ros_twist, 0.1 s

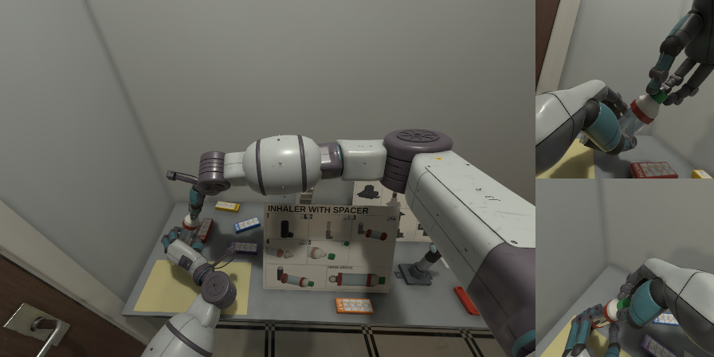R 610 223 202, -22 36 -91, 97 13 -19, 18, tips 22 38 153, 34 74 154, 9 79 154. L 577 271 108, 85 28 -45, 1 -85 -52, 40, tips 26 -25 153, 34 -86 154, 10 -85 155. Base. Camera 139 -4 736, 76 -3 -65, -5 -100 0

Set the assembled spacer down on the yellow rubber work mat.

right_twist: {linear: {x: 0.000, y: 0.000, z: 0.000}, angular: {x: -0.04, y: 0.01, z: -0.04}}
right_gripper: {position: 0.018}
right_thumb: {thumb_x: 0.000, thumb_y: -0.026, thumb_z: 0.005}
right_index: {index_x: -0.001, index_y: 0.016, index_z: 0.005}
right_middle: {middle_x: 0.000, middle_y: 0.015, middle_z: 0.005}
left_twist: {linear: {x: 0.000, y: 0.000, z: 0.000}, angular: {x: 0.00, y: 0.00, z: 0.00}}
left_gripper: {position: 0.025}
left_thumb: {thumb_x: 0.000, thumb_y: 0.000, thumb_z: 0.000}
left_index: {index_x: 0.000, index_y: 0.000, index_z: 0.000}
left_middle: {middle_x: 0.000, middle_y: 0.000, middle_z: 0.000}
cmd_vel: {linear: {x: 0.000, y: 0.000}, angular: {z: 0.00}}
